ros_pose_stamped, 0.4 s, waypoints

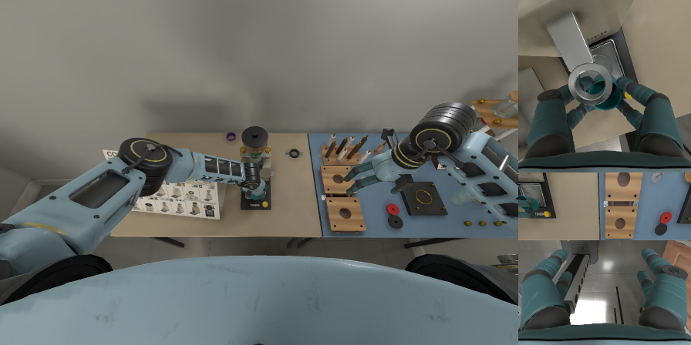R 329 -301 1125, 1 0 -100, 0 -100 0, 100, tips 19 -58 131, 19 58 131, -19 58 131, -19 -59 131. L 434 14 829, 17 -7 -98, -39 -92 0, 30, tips 18 23 130, 19 -23 130, -19 -24 131, -19 24 130. Base. Head 0 62. Camera 118 -2 1590, 47 0 -88, 0 -100 0
right_pose: {position: {x: 0.3292, y: -0.3007, z: 1.1247}, orientation: {x: -1.000, y: -0.002, z: -0.003, w: 0.001}}
right_gripper: {position: 0.0998}
right_thumb: {thumb_x: 0.0185, thumb_y: -0.0581, thumb_z: 0.1308}
right_index: {index_x: 0.0186, index_y: 0.0579, index_z: 0.1313}
right_middle: {middle_x: -0.0186, middle_y: 0.0581, middle_z: 0.1311}
right_ring: {ring_x: -0.0186, ring_y: -0.0587, ring_z: 0.1306}
left_pose: {position: {x: 0.4342, y: 0.0139, z: 0.8289}, orientation: {x: 0.976, y: -0.197, z: 0.089, w: 0.018}}
left_gripper: {position: 0.0303}
left_thumb: {thumb_x: 0.0184, thumb_y: 0.0234, thumb_z: 0.1305}
left_index: {index_x: 0.0186, index_y: -0.0231, index_z: 0.1305}
left_middle: {middle_x: -0.0186, middle_y: -0.0238, middle_z: 0.1307}
left_ring: {ring_x: -0.0186, ring_y: 0.0240, ring_z: 0.1305}
base: {forward: 0.0000, left: 0.0000, turn_left: 0.000}
head: {pan: -0.001, tilt: 1.080}

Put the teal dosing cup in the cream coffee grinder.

right_pose: {position: {x: 0.3289, y: -0.3007, z: 1.1248}, orientation: {x: -1.000, y: -0.002, z: -0.003, w: 0.001}}
right_gripper: {position: 0.1000}
right_thumb: {thumb_x: 0.0185, thumb_y: -0.0577, thumb_z: 0.1312}
right_index: {index_x: 0.0186, index_y: 0.0574, index_z: 0.1312}
right_middle: {middle_x: -0.0186, middle_y: 0.0585, middle_z: 0.1310}
right_ring: {ring_x: -0.0186, ring_y: -0.0591, ring_z: 0.1310}
left_pose: {position: {x: 0.4644, y: 0.0139, z: 0.8141}, orientation: {x: 0.976, y: -0.197, z: 0.087, w: 0.017}}
left_gripper: {position: 0.0154}
left_thumb: {thumb_x: 0.0189, thumb_y: 0.0179, thumb_z: 0.1294}
left_index: {index_x: 0.0196, index_y: -0.0131, index_z: 0.1275}
left_middle: {middle_x: -0.0176, middle_y: -0.0136, middle_z: 0.1277}
left_ring: {ring_x: -0.0176, ring_y: 0.0123, ring_z: 0.1269}
head: {pan: -0.003, tilt: 1.080}
